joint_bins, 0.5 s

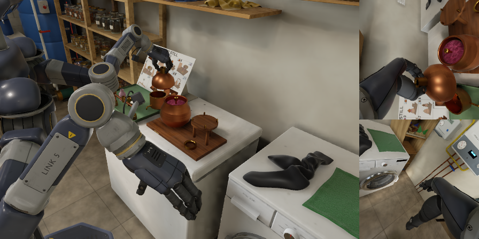R joints 102 79 -43 108 67 -106 34, 312 -529 316, 5 1 -100, 71 -70 3, 96, tips 15 -12 123, 21 106 124, 4 106 125, -13 107 122, -28 104 102. L joints -35 91 72 81 -54 -76 -92, 648 243 273, 30 41 -86, -80 60 0, 21, tips 16 -27 124, 24 -64 126, 6 -63 125, -10 -43 56, -22 -42 51. Torso joints 598. Base. Camera 169 -837 712, 40 75 -53, 89 -46 2

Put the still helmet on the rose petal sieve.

128 127 127 129 127 128 128 255 128 128 128 128 128 128 128 128 128 128 128 128 128 128 128 96 117 119 108 114 149 181 18 127 127 128 128 128 128 128 128 128 128 128 128 128 128 128 130 128 128 128
